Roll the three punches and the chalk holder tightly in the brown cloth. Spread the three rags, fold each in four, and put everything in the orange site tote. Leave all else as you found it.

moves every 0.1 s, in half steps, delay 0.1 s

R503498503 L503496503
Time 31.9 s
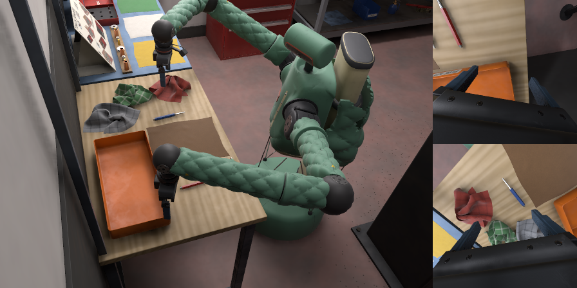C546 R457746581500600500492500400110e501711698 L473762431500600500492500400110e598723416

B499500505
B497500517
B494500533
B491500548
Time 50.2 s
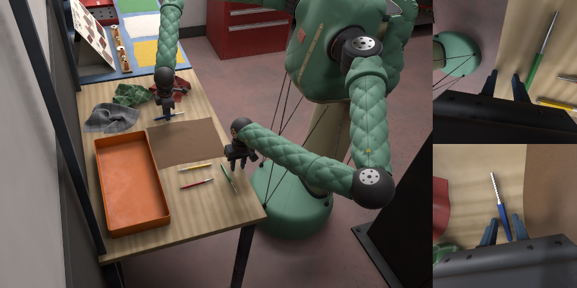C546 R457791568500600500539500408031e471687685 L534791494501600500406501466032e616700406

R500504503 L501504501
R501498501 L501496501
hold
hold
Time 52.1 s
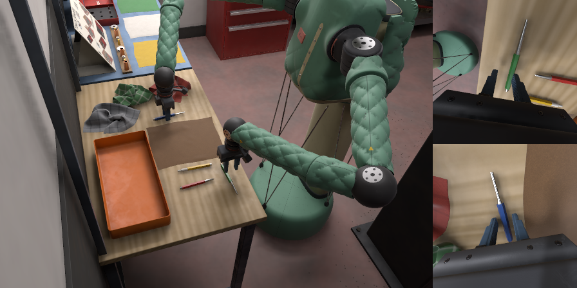C546 R457791568500600500539500408031e471687685 L526785488500600500406500465032e616698406

L491516492500498500500
L497522497
R500496503 L500520500
L500512503
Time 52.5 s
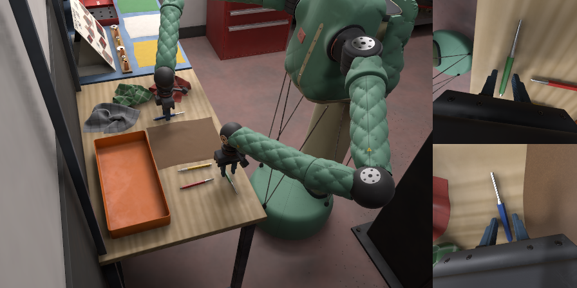C546 R457791568500600500539500408031e471687685 L524790486500600500407500464032e616699406

L500504503
Le483498504
hold
R503496503
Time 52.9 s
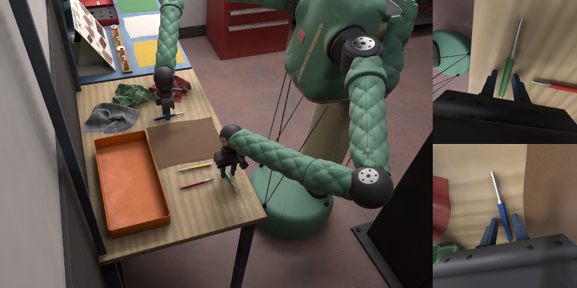C546 R457791568500600500539500408031e471687685 L524791486500600500407500464032e615699406

R503496503499500501495 L503496503500500500495
hold
hold
L500498503500500500495
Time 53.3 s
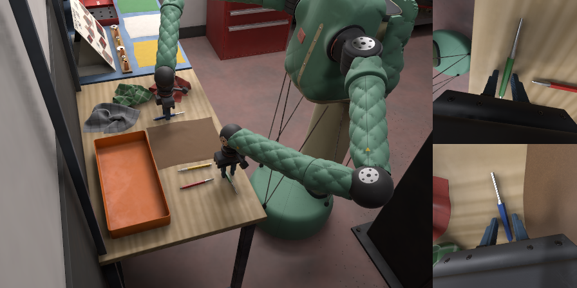C546 R457791568499600500539500408026e471687685 L524791486500600500407500464027e615699406

R501498501500500500495
L501496501500500500495
R501498501500500500495 L501496501
L503496503500500500495
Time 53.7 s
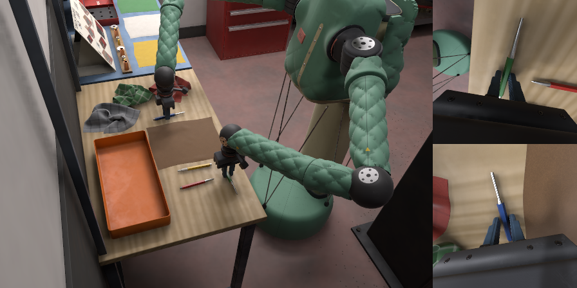C546 R457791568499600500539500408016e471687685 L524791486500600500407500464017e615699406

R502498504500500500495
L500498503500500500496
R500496503500500500496 L500498503
R501496501 L500498503500500500496
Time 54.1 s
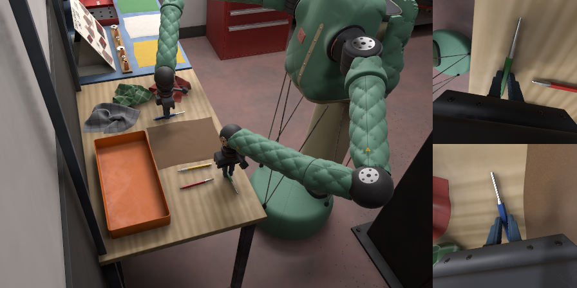C546 R457791568499600500539500408014e471687685 L524791486500600501407501464014e615699406

R501498501500500500496 L501498501499500501505
R501498501500500500505
hold
hold
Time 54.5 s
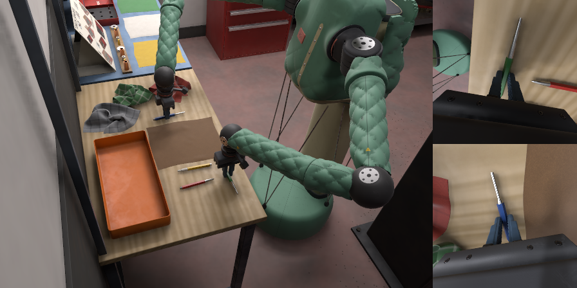C546 R457791568500600500539500408014e471687685 L524791486500600500407500464014e615699406

R503492503 L502490504
R502484504 L500482506
R503468505 L495466512
R505456507500504500500 L490456523
R506454511500510500500 L481460539
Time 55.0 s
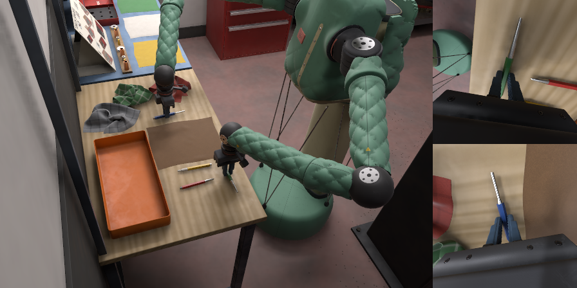C546 R457788569500600500539500408014e471686686 L524788486500600500407500464014e615698406

R506464514500518500500 L474476552499502499500
R508476518500526500500 L469490561
R511486521499532499500 L465494568500502500500e415510526
R511492521499534499500 L467496570500502500500e415510529
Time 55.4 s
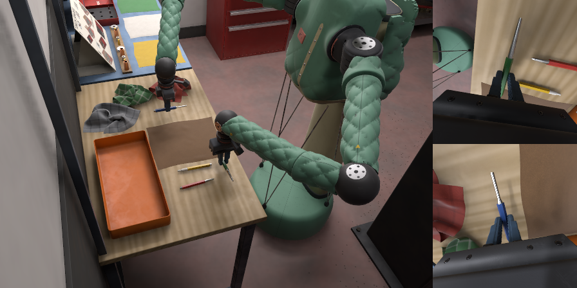C546 R458781571499600500528500404014e472683690 L518783496500600500406500465014e604699409

R513492522500534500500 L468496571500504500500e417510530
R513490522500534500500 L470498570
R513488522500534500500e503496511 L467496570
R513490522500534500500 L465496568500502500500
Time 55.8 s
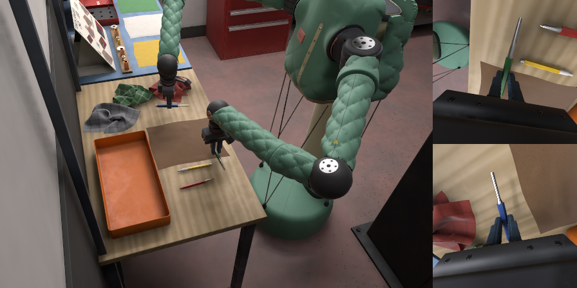C546 R460780575500600500503500400014e473683694 L511783510501600500406500466014e588700414

R513492522500534500500 L467496570
R510492522500534500500 L467496570500504500500
R510490522500534500500 L468496568
R513490522500536500500 L468498568e429512546
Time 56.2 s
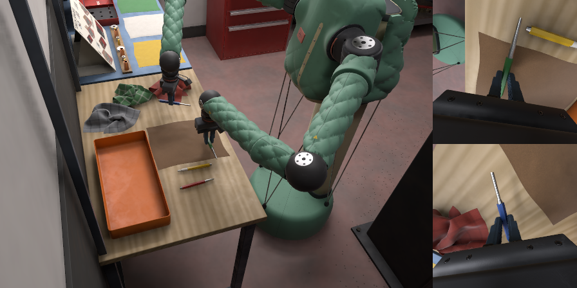C546 R462779579500600500479500402014e475682698 L504783524501600500405501468014e573703422

R513490522500534500500 L469502564501502501500e433510547
R511490518500530500500 L474512552
R509490516500526500500 L482524541
R509494511500518500500 L491524525
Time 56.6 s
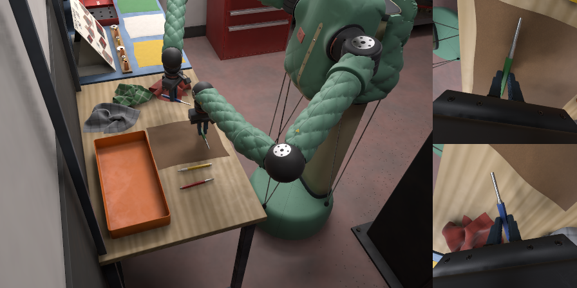C546 R464777584500600500455500410014e477682703 L497784537501600500405501469014e560705431

R506496505500512500500 L498516511499500501500
R504496501
L503500500
hold
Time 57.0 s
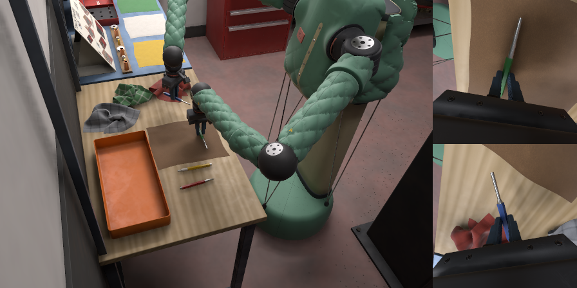C546 R465777585500600500447500415014e477682705 L496789541500600500405500469014e557708434

hold
hold
hold
R503496497 L503496497
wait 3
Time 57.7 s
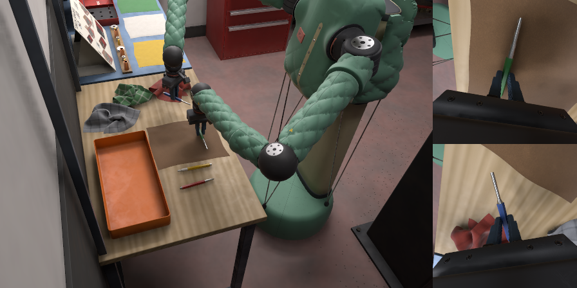C546 R465777585500600500447500415014e477682705 L496789541500600500405500469014e557708434

L503498500
L501502499
L501502499
L503502500
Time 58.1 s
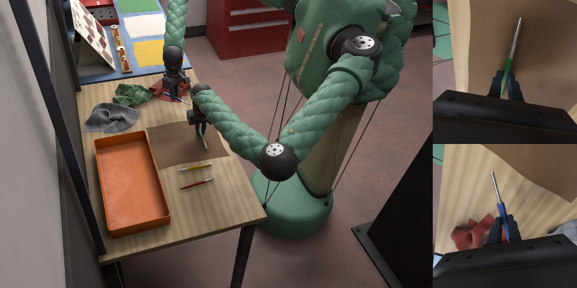C546 R465777585500600500447500415014e477682705 L496789540500600500405500469014e557708434

L503502500
L503504500
L503502500
L503502500
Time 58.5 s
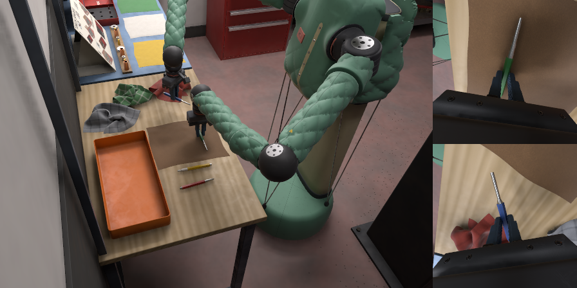C546 R465777585500600500447500415014e477682705 L496791540500600500405500469014e557709434

L503502500
L503502500
L503496500
hold
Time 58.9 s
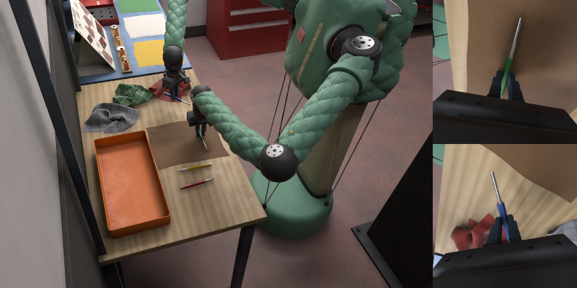C546 R465777585500600500447500415014e477682705 L496791540500600500405500469014e557709434

hold
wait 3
L501498501500500500514
hold
hold
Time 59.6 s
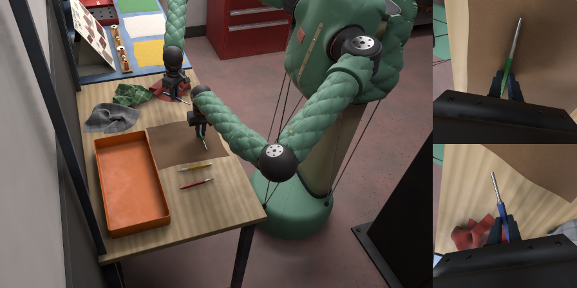C546 R465777585500600500447500415014e477682705 L496791541500600500405500469014e557709434

L501496499
hold
hold
L503498500
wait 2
R504496498 L503490500
R505496497500502500500 L504478498
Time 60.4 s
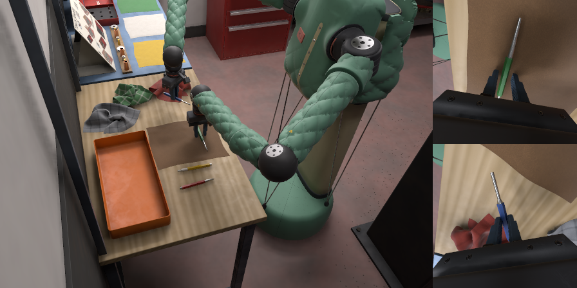C546 R465777585500600500447500415014e477682705 L496791540500600500405500469028e557709434

R508498491500504500500 L504462493500496500500
R511498485500506500500 L503454484500492500500
R514498478500510500500 L501462472500482500500
R520498472500512500500 L501472460500472500500
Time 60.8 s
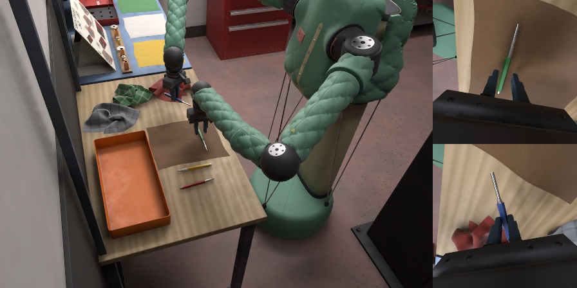C546 R466777583500600500445500417014e477682703 L496785539500600500406500467028e559706432

R524500465500516500500 L500486452500466500500
R526500462500518500500 L499494450500464500500
R528500460500518500500 L500496449500464500500e530496479
R526500462500518500500 L500496449500464500500
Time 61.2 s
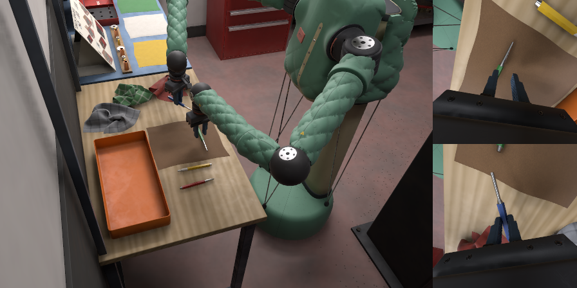C546 R470777577500600500436500423014e474684697 L496781530501600500416500446028e566705427

R528500460500518500500e484506448 L499494448500462500500
R528500460500518500500e487506448 L500494449500462500500
R526498459500518500500 L500494449499464501500
R525498460499518501500 L499494450499464501500
